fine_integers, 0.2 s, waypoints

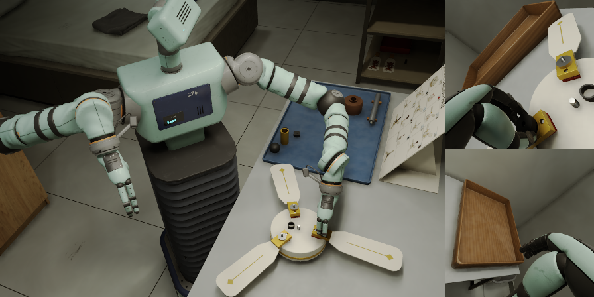R 470 -240 1231, 0 0 -100, 100 0 0, 81, tips 13 -10 103, 18 89 104, 3 90 105. L 534 250 902, -1 1 -100, -80 60 1, 19, tips 13 -24 104, 18 -57 105, 3 -54 105. Base. Camera 1167 -215 1938, -71 21 -67, 37 92 -10
47047,-23992,123125,22210,22198,24,8060,1260,-1033,10330,1784,8897,10428,338,8962,10529,53385,24950,90192,14037,-28070,-136,1905,1306,-2409,10399,1760,-5701,10513,299,-5447,10452,0,0,0

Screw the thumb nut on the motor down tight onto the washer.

47061,-23990,123126,22208,22195,34,8060,1258,-1031,10331,1784,8896,10429,337,8960,10529,53386,24936,90059,7673,-30450,-136,367,1312,-3559,10054,1730,-4603,10208,330,-5060,10338,-7,-3,-1
